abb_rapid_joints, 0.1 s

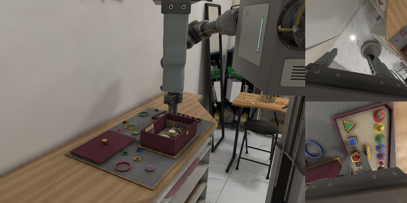R joints 70 66 -112 114 -55 -22 -13, 341 -426 53, 0 1 -100, -58 -82 0, 27. L joints -9 136 8 108 -68 40 124, 396 512 492, 0 0 -100, 0 -100 0, 110. Torso joints 876. Base. Camera 408 815 552, 3 -95 -32, -100 -4 2
T_ROB_R: MoveAbsJ [70.2,65.8,-112.3,113.6,-54.6,-22.3,-12.7], vmax, fine, tool0;
T_ROB_R: g_MoveTo 26.7;
T_ROB_L: MoveAbsJ [-9.3,135.7,7.6,108.3,-67.9,40.5,123.6], vmax, fine, tool0;
T_ROB_L: g_MoveTo 110.0;
Set_torso [875.9];
Set_base [0.0,0.0,0.0];

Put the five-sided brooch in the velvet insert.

T_ROB_R: MoveAbsJ [70.1,65.8,-112.3,113.7,-54.6,-22.4,-12.6], vmax, fine, tool0;
T_ROB_R: g_MoveTo 0.0;
